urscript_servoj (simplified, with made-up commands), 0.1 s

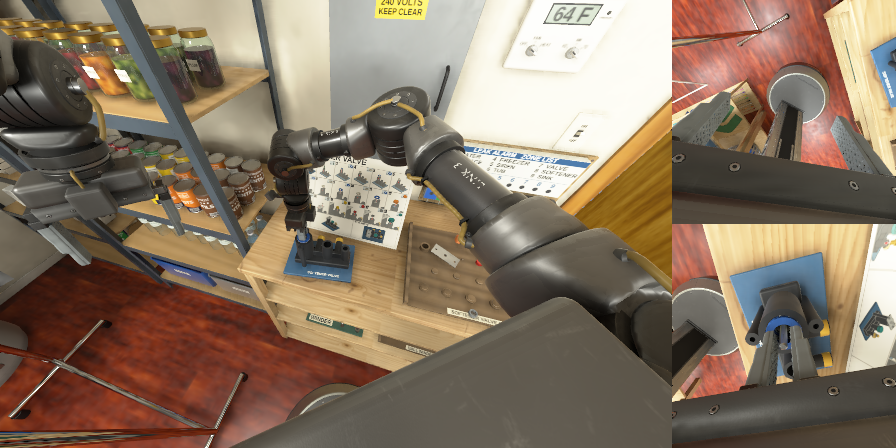R joints 96 5 -114 75 -69 12 100, 579 -83 981, 0 0 -100, 88 -48 0, 15. L joints 150 13 -139 116 -47 47 -166, 435 196 1245, -10 10 -99, 25 -96 -13, 110. Torso joints 828. Head -20 48. Camera 124 -27 1522, 63 -23 -74, -34 -94 0
right: servoj([1.6816, 0.0873, -1.9976, 1.3159, -1.1962, 0.2072, 1.7435])
right: rq_move(220)
left: servoj([2.6234, 0.2266, -2.4343, 2.0169, -0.8124, 0.8159, -2.8887])
left: rq_move(0)
set_torso([0.828])
set_head([-0.3492, 0.8383])

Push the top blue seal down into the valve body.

right: servoj([1.6813, 0.0869, -1.9979, 1.3146, -1.1961, 0.2076, 1.7428])
right: rq_move(227)
